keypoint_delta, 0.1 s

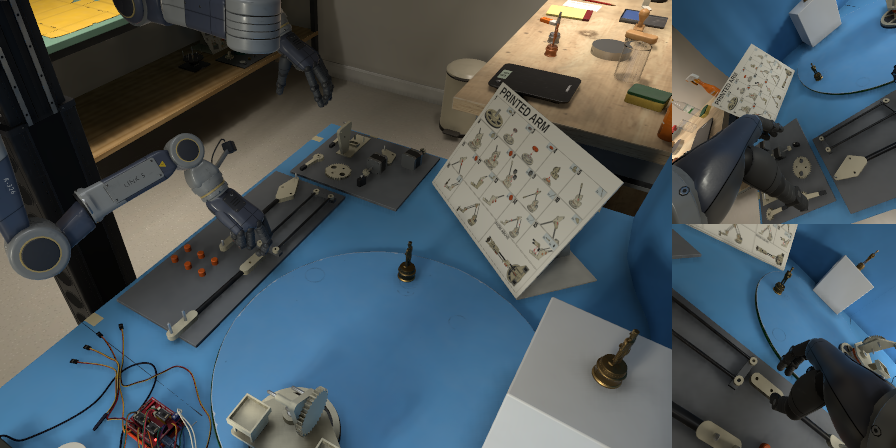R -184 749 818, 1 100 0, 90 -1 -44, 34, tips 15 22 124, 24 71 125, 6 71 125, -10 40 66, -21 39 59. L -86 564 1128, 0 100 0, -87 0 50, 96, tips 15 12 123, 21 -106 124, 4 -106 125, -13 -107 122, -28 -104 102. Base. Camera 816, 0 65 76, 100 1 0

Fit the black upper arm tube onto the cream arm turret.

R505508506496499507498500493t500499500i500500500m500499500r500500499l500500500 L499500500 B500500500
